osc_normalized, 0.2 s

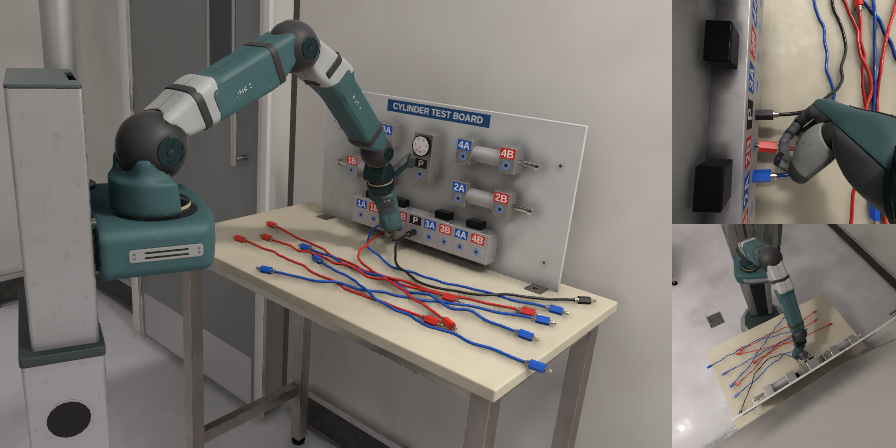R 681 261 900, 38 65 -66, -8 -69 -72, 0, tips 17 42 106, 19 51 108, 7 45 62. Base. Camera -114 -1030 1396, 42 85 -31, 90 -43 5

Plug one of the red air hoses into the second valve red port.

[-0.032, 0.000, -0.008, 0.000, 0.000, 0.000, 1.00, -0.025, -0.161, 0.095, -0.037, 0.163, 0.095, 0.000, -0.022, 0.037, 0.000, 0.000, 0.000]
